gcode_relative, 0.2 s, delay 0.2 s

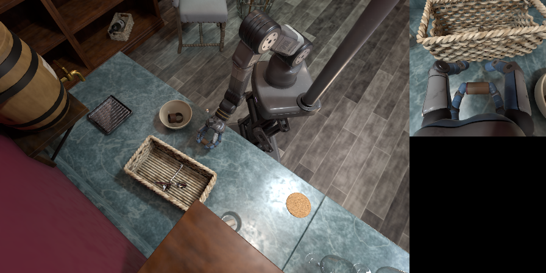R 382 259 100, 59 57 -57, 20 -79 -58, 52, tips 0 -29 121, 26 0 120, 0 37 123, -37 0 123. Camera 415 610 942, -4 -41 -91, -99 10 0

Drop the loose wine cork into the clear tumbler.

G91 G1 X-19.3 Y32.1 Z16.5 A-0.8 B-0.5 C3.9 S37.8
